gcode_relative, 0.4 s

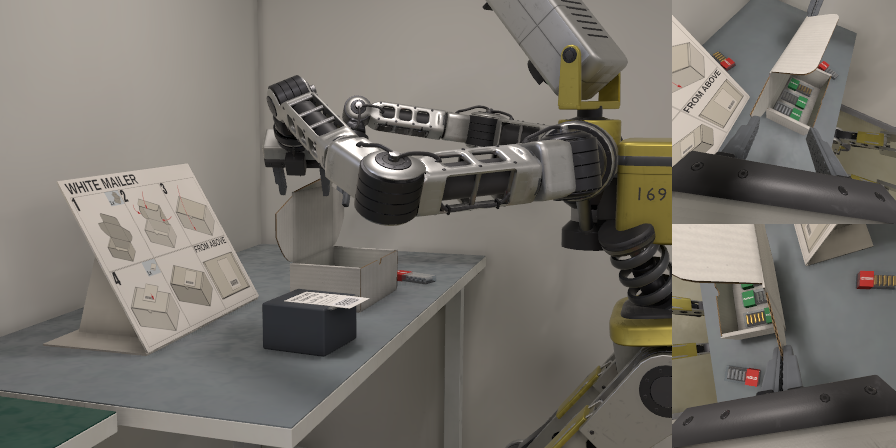R 565 -208 934, 0 44 -90, 100 1 0, 2. L 507 143 997, 17 -66 -74, -97 -24 -1, 65. Base. Camera -100 1567 1143, 36 -92 -14, -93 -36 -1

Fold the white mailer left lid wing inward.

T1 G91 G1 X0.0 Y0.0 Z0.0 A0.0 B0.0 C0.0 S0.0
T2 G91 G1 X47.7 Y-2.6 Z-47.0 A13.7 B3.9 C-10.4 S65.4
